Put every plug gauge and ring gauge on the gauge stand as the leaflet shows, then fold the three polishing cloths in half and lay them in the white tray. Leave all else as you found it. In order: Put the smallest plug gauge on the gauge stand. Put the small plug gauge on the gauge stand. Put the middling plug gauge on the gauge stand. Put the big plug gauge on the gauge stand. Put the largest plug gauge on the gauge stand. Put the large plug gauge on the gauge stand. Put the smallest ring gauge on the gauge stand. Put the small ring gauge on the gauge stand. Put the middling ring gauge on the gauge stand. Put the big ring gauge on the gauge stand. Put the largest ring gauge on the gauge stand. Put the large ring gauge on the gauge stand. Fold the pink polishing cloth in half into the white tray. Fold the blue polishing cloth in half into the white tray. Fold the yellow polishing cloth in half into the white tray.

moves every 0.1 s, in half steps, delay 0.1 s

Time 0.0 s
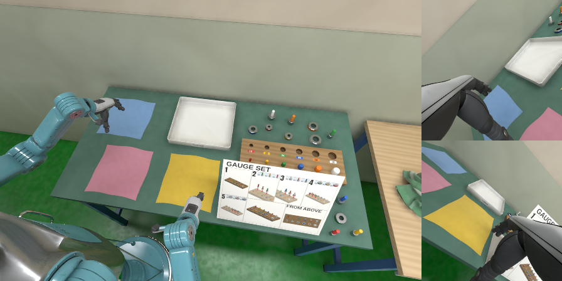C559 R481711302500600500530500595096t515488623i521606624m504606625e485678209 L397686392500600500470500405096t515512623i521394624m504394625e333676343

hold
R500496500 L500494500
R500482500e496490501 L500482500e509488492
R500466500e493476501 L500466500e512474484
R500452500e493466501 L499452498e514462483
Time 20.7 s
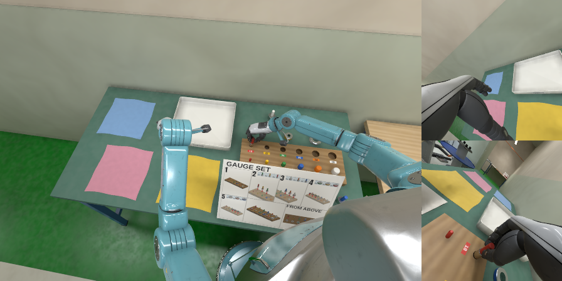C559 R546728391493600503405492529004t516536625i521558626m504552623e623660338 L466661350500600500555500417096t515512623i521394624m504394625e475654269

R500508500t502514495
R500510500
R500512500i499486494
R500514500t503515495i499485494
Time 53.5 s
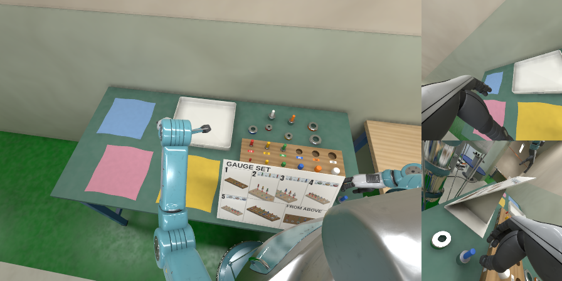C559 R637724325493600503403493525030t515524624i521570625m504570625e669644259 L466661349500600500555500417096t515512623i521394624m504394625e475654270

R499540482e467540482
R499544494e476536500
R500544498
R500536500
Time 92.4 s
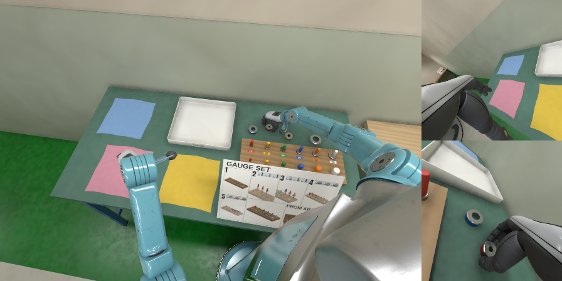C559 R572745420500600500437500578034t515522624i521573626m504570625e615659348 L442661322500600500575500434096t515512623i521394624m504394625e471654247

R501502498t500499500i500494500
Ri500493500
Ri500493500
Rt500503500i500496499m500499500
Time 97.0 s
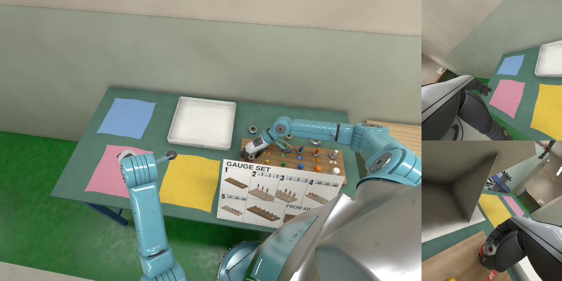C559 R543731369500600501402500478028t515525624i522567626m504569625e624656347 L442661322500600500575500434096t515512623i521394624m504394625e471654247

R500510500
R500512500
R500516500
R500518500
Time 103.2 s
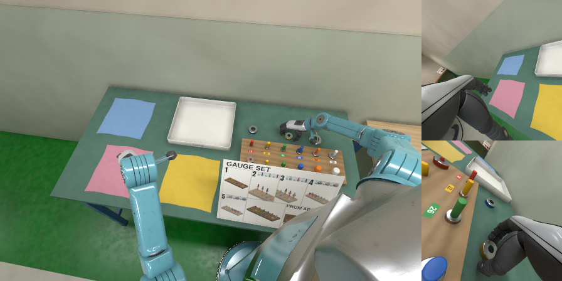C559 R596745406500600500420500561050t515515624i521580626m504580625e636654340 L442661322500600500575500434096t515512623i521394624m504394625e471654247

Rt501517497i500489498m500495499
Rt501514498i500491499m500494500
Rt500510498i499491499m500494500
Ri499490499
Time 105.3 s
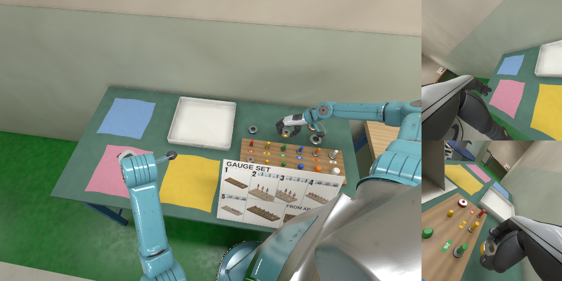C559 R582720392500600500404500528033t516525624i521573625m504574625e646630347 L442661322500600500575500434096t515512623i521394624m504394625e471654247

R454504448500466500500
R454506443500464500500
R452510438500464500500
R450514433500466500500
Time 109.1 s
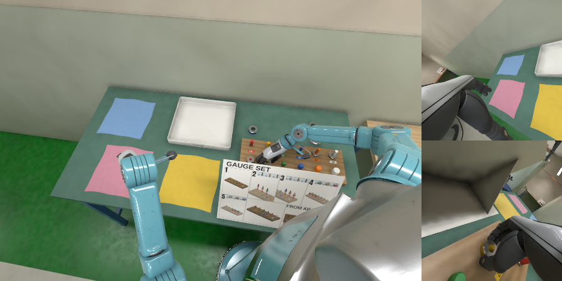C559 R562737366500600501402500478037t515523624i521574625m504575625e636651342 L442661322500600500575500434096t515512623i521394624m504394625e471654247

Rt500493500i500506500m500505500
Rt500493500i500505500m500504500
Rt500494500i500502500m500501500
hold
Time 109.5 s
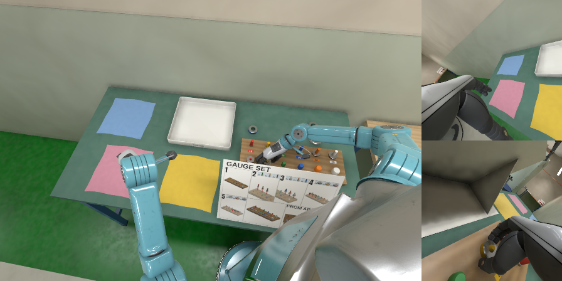C559 R562737366500600501402500478046t515518624i521579625m504580625e636651342 L442661322500600500575500434096t515512623i521394624m504394625e471654247

Rt500498500
Ri500501500
Ri500501500
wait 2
R500484500
R500464500
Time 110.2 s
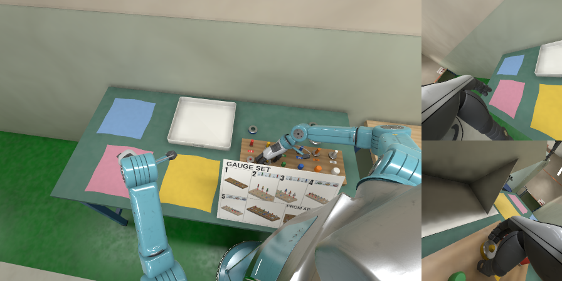C559 R562737366500600501402500478049t515515624i521579625m504579625e636651342 L442661322500600500575500434096t515512623i521394624m504394625e471654247

R504448500
R512442499t500497500i500502500m500503500
R537454497t500496500i500504500m500504500e532430517
R562470495m500504500e534426511
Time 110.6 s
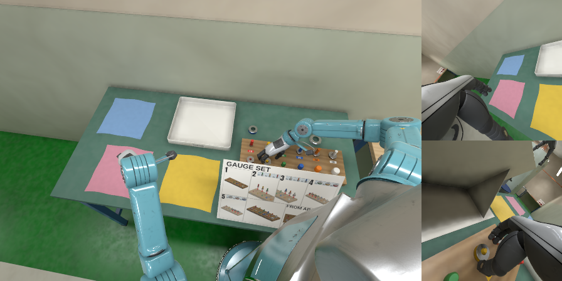C559 R564726366500600501402500478052t515513624i521580625m504580625e642639346 L442661322500600500575500434096t515512623i521394624m504394625e471654247

R574484497
R577492496e527440499
R578496494497500501500
R580498493e539482463
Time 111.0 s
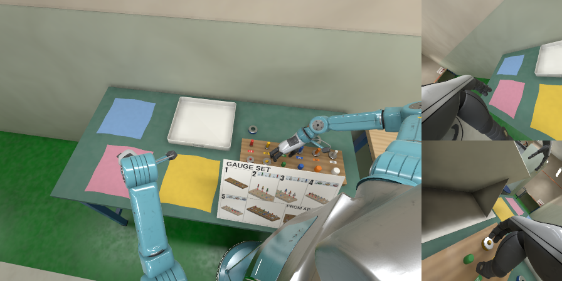C559 R580723365500600501402500478057t515511624i521583625m504583625e649626345 L442661322500600500575500434096t515512623i521394624m504394625e471654247

R586498491e551510433
R594498486501498498500e555528411
R601498483501496498500e548538401
R600500480501494498500e535542400
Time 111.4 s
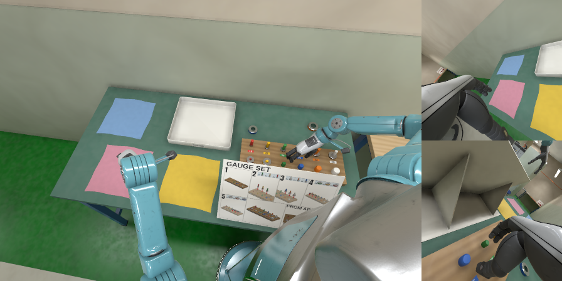C559 R599722363499600501403499477057t515511624i521583625m504583625e660631328 L442661322500600500575500434096t515512623i521394624m504394625e471654247

R599502477498492499500e522540409
R598504475498492499500e512540417
R597504472501492498500e505538423
R596504469501492498500e497538430
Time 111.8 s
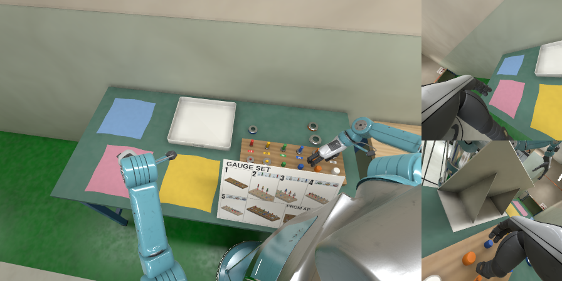C559 R620722358499600500404499472057t515511624i521583625m504583625e663639309 L442661322500600500575500434096t515512623i521394624m504394625e471654247

R593504466498492499500e490538440
R583510455498492499500e486538440
R568514439501490498500e484536435
R539520421501488498500e476540423
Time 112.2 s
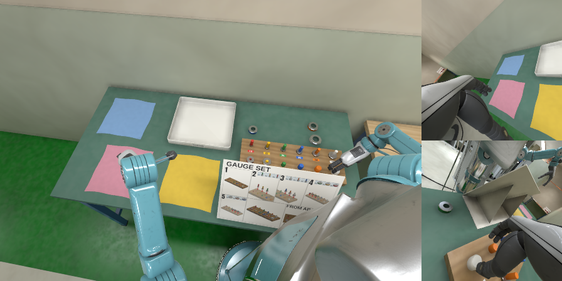C559 R639724349499600500406499466057t515511624i521583625m504583625e661647295 L442661322500600500575500434096t515512623i521394624m504394625e471654247

R510524408498490499500e467540414
R489526405498490499500e471524416
R475524407501490498500e484496424
R470524407500492500500e491484430
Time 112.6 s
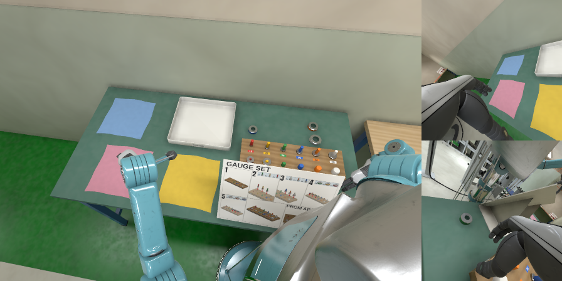C559 R641729329500600500409500459057t515511624i521583625m504583625e655652277 L442661322500600500575500434096t515512623i521394624m504394625e471654247

R471524410500492500500
R472524417500492500500
R476522427500494500500
R483526446497496501500
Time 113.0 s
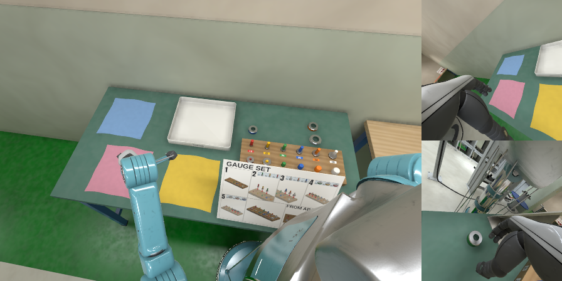C559 R634734311500600501411500454057t515511624i521583625m504583625e652649264 L442661322500600500575500434096t515512623i521394624m504394625e471654247

R488532464
R495538482500498500500
R497540492
R498534499
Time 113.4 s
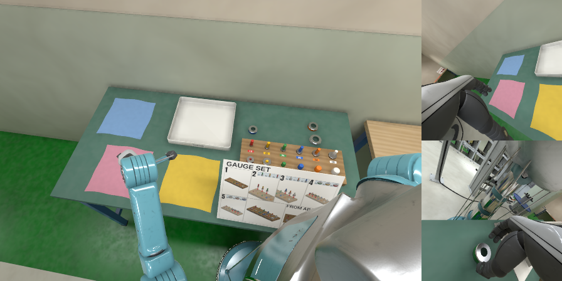C559 R633741304500600500412500452057t515511624i521583625m504583625e649652263 L442661322500600500575500434096t515512623i521394624m504394625e471654247

R499526502
hold
hold
hold
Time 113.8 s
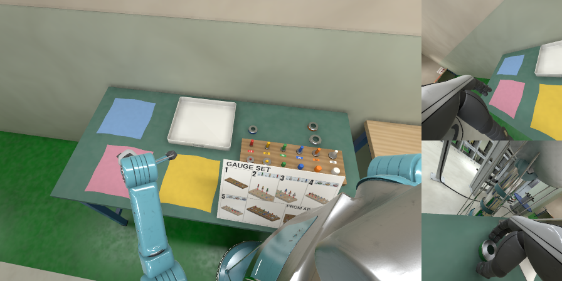C559 R632745304500600500412500452057t515511624i521583625m504583625e649653265 L442661322500600500575500434096t515512623i521394624m504394625e471654247

R500502500t500506500i500495500m500495500
hold
Rt500506500i500495500
Ri500495500m500495500
Rt500504500i500495500m500495500
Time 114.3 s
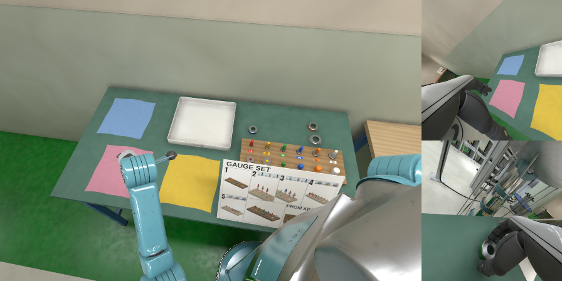C559 R632745304500600500412500452049t515515624i521579625m504580625e649653265 L442661322500600500575500434096t515512623i521394624m504394625e471654247

Rt500504500i500495500m500495500
Rt500504500i500495500m500495500
Rt500504500i500495500m500495500
Rt501500500i500495500m500495500
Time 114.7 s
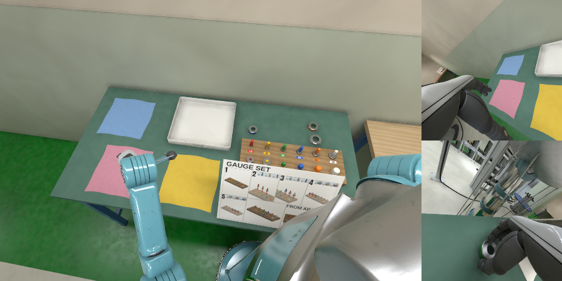C559 R632745304500600500412500452042t515517624i521577625m504573625e649653265 L442661322500600500575500434096t515512623i521394624m504394625e471654247

Rt500499500i500495500m500501500
Ri500494500m500501500
Ri500494500
Ri500493500
Ri500492499
Ri500492499
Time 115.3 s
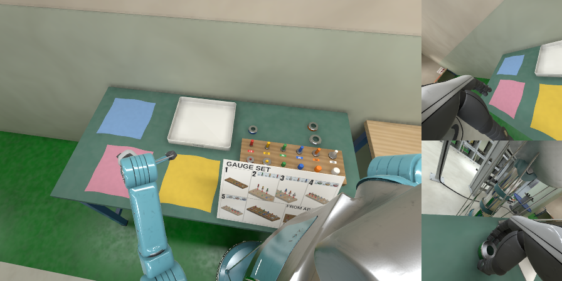C559 R632745304499600500412499452042t515516624i521573626m504573625e649653265 L442661322500600500575500434096t515512623i521394624m504394625e471654247

Ri500491499
Rt500504500i499495499m500499500
Rt501510499i499492498m500497499
Rt501516498i499489497m500495499
Rt501517497i500487497
Ri500486497m500495499
Rt501516497m500494499
hold
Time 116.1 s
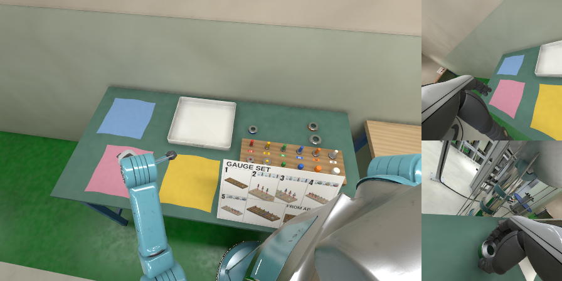C559 R632745304500600500412500452037t515519624i522570626m504571625e649653265 L442661322500600500575500434096t515512623i521394624m504394625e471654247

hold
R502486501
R504468502
R504450506
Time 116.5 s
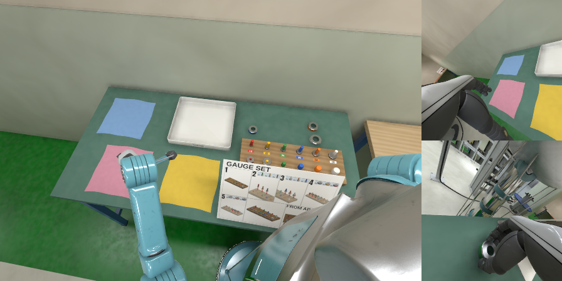C559 R632742304500600500412500452037t515518624i522570626m504570625e649652263 L442661322500600500575500434096t515512623i521394624m504394625e471654247

R507440514
R514446535500502500500
R526458558500506500500
R533470577500508500500e515512549
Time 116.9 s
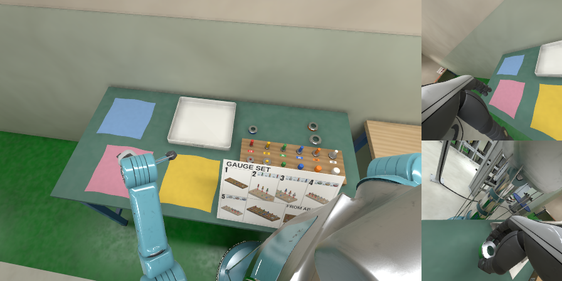C559 R636731311500600500411500454036t515518624i522569626m503570625e654647266 L442661322500600500575500434096t515512623i521394624m504394625e471654247

R533478586500508500500e501532555
R522484590500508500500e499534564
R508488592500508500500
R494490594501508498500
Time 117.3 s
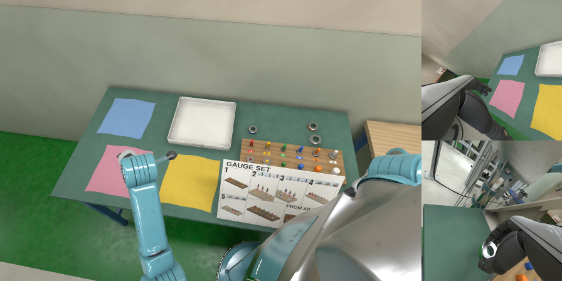C559 R640727330500600500409500459036t515518624i522569626m503570625e655653279 L442661322500600500575500434096t515512623i521394624m504394625e471653247

R485490594501508498500
R475492592500510500500
R466494588500510500500
R450494578501510498500
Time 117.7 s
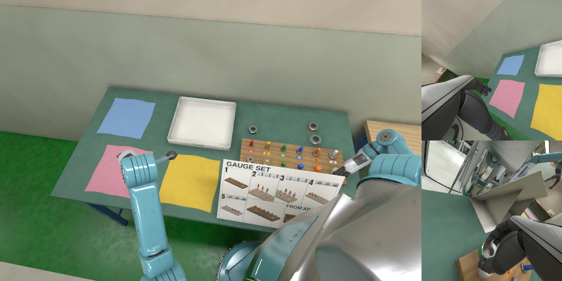C559 R635726350500600500406500465036t515518624i522569626m503570625e654657296 L442661322500600500575500434096t515512623i521394624m504394625e471653247

R437496564501508498500e488512550
R430498542502508501500e488512530
R428498522502506501500
R439498509502506501500
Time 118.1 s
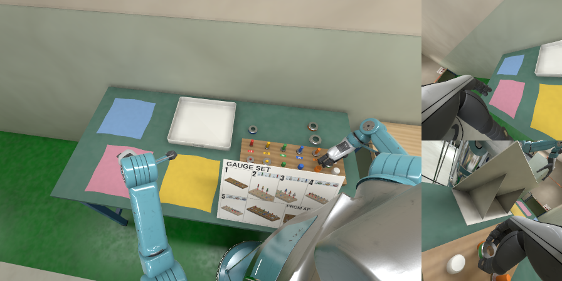C559 R621725360501600500404501471036t515518624i522569626m503570625e651660303 L442661322500600500575500434096t515512623i521394624m504394625e471654247

R452498504
R468500503
R479500502500502500500
hold
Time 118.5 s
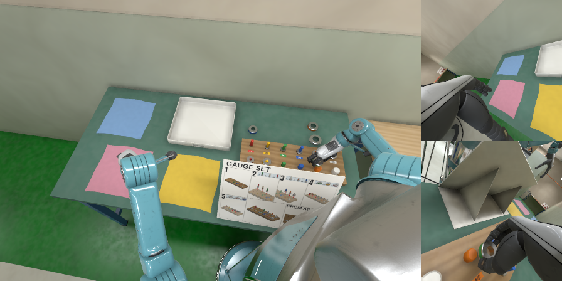C559 R614725360501600500404501473036t515518624i522569626m503570625e649662303 L442661322500600500575500434096t515512623i521394624m504394625e471654247

hold
R500498500
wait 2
Re521476512
Re540448523
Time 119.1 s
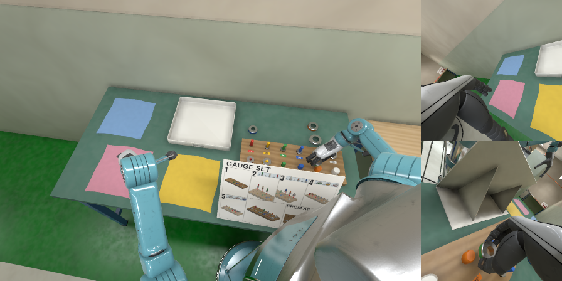C559 R613725360501600500404501473036t515518624i522569626m503570625e650660304 L442661322500600500575500434096t515512623i521394624m504394625e471654247

R500500500e547434533
Re540434538
Re534432540
Re526434543
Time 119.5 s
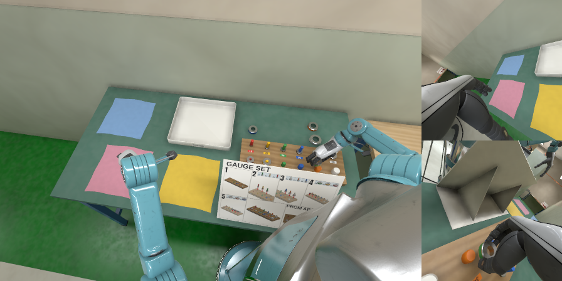C559 R613725360501600500404501473036t515518624i522569626m503570625e659646312 L442661322500600500575500434096t515512623i521394624m504394625e471654247

Re515452534
hold
hold
hold
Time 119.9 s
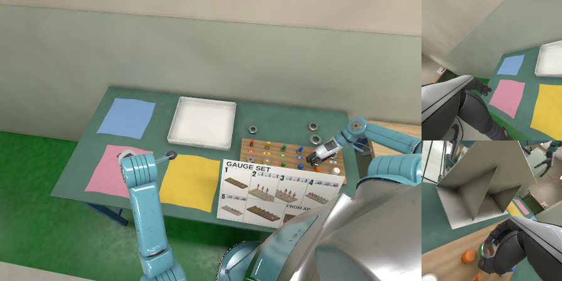C559 R613725360501600500404501473036t515518624i522569626m503570625e661640316 L442661322500600500575500434096t515512623i521394624m504394625e471654247

R485500500e495512497
R469500501e490522498
R453498502e488522508
R440498505499500502500e484516519
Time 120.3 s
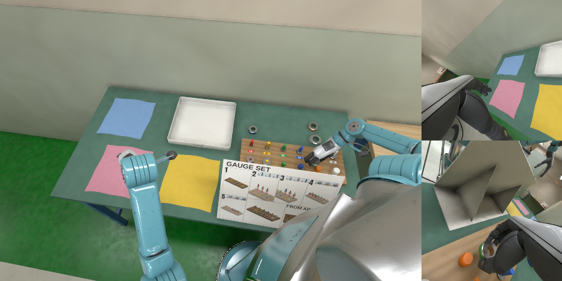C559 R609725361501600500404501473036t515518624i522569626m503570625e659643316 L442661322500600500575500434096t515512623i521394624m504394625e471654247

R424498507t502517497i498488497m501495498
R416500505
R414500504
R421500505
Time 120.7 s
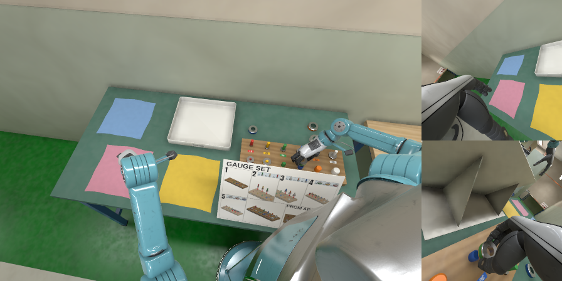C559 R593725362500600500404500473036t515518625i521569626m504570625e654647324 L442661322500600500575500434096t515512623i521394624m504394625e471654247

R437506504
R454514503
R477518502
R494518499
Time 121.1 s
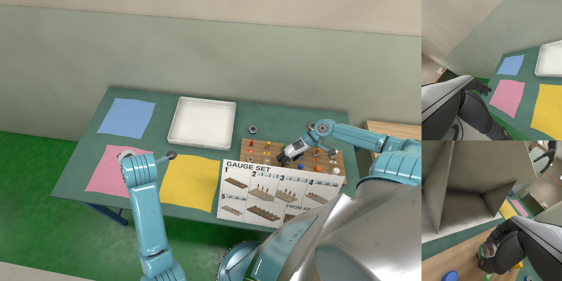C559 R581727362500600500404500473036t515518625i521569626m504570625e650650328 L442661322500600500575500434096t515512623i521394624m504394625e471654247

R501512498
hold
R500500500
hold
hold
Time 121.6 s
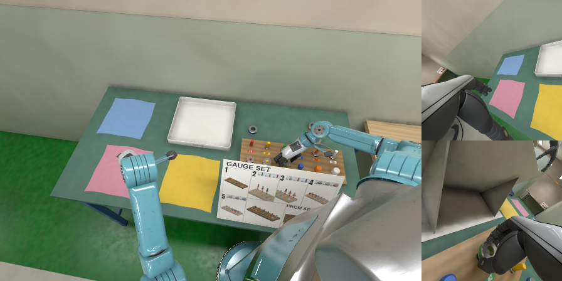C559 R580730362500600500404500473036t515518625i521569626m504570625e648652327 L442661322500600500575500434096t515512623i521394624m504394625e471653247

R500500500502500501500
R500502500
R500506500t500517496m501495498
R500506500
R500508500
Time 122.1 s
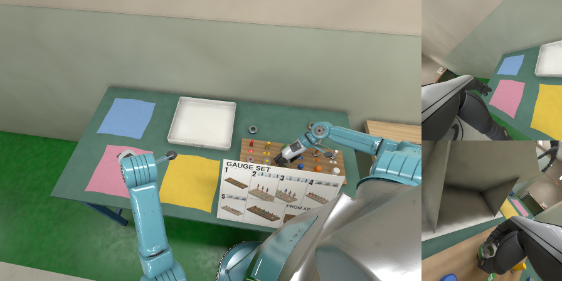C559 R580731362500600501404500473037t515518624i521569626m504570625e648652327 L442661322500600500575500434096t515512623i521394624m504394625e471654247

R500510500
R500512500
R500514500
R500516500
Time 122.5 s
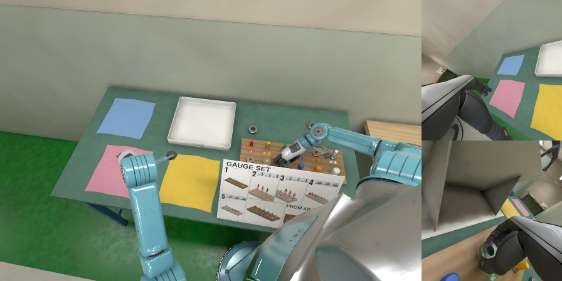C559 R580733362500600501404500473037t514518624i521569626m504570625e647654327 L442661322500600500575500434096t515512623i521394624m504394625e471653247

R500516500
R500512500
R500508500
R500506500
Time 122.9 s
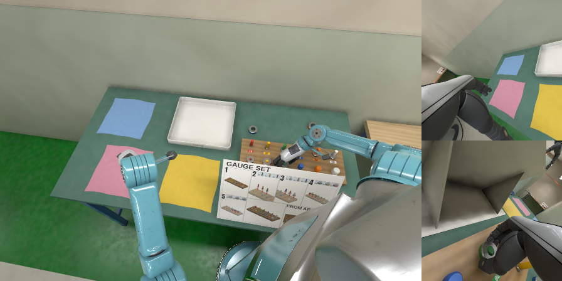C559 R580736362500600501404500473037t514518624i521569626m504571625e646656326 L442661322500600500575500434096t515512623i521394624m504394625e471653247

R500504500
hold
hold
R500500500t501513498i499491498m501496499
Rt500504500i500497500m500499500
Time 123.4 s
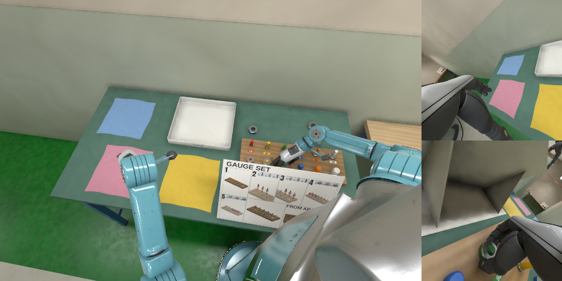C559 R580737362500600501404500473037t514518624i521569626m504571625e645656326 L442661322500600500575500434096t515512623i521394624m504394625e471653247

Rt500499500i500501500m500501500
Rt500499500i500501500m500501500
Rt500499500i500502500m500502500
Rt500498500i500502500m500503500
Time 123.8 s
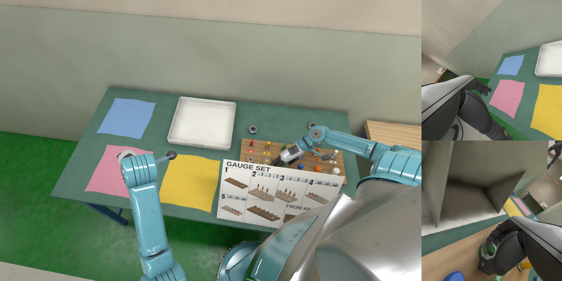C559 R580737362500600501404500473041t514516624i521571626m504573625e645656326 L442661322500600500575500434096t515512623i521394624m504394625e471654247

Rt500495500i500507500m500506500
Rt501494500i500512499m500508500
Rt501497500i500509499
Rt501500500i500504500
hold
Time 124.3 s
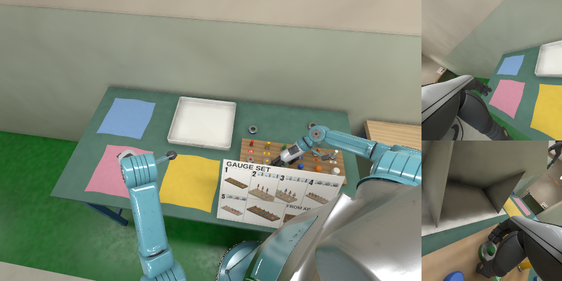C559 R580737362500600501404500473055t515511624i521582625m504581625e645656326 L442661322500600500575500434096t515512623i521394624m504394625e471654247

hold
Re504488515
Re507470532
R500500500e507458543
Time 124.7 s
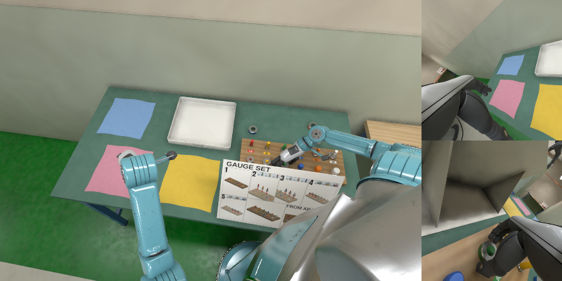C559 R580737362500600501404500473054t515512624i521582626m504581625e646653329 L442661322500600500575500434096t515512623i521394624m504394625e471654247

Re501456545
Re498458543
Re494462541
Re495474529
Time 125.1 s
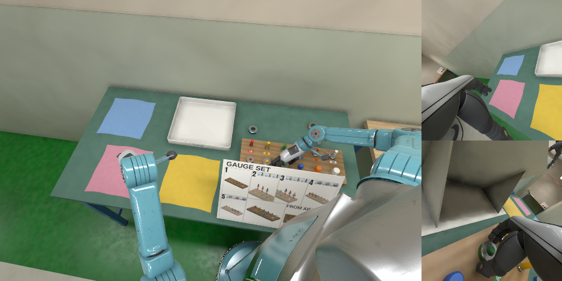C559 R580737363500600501404500473054t515512624i521582626m504581625e646644338 L442661322500600500575500434096t515512623i521394624m504394625e471653247

hold
hold
hold
hold
R500484500
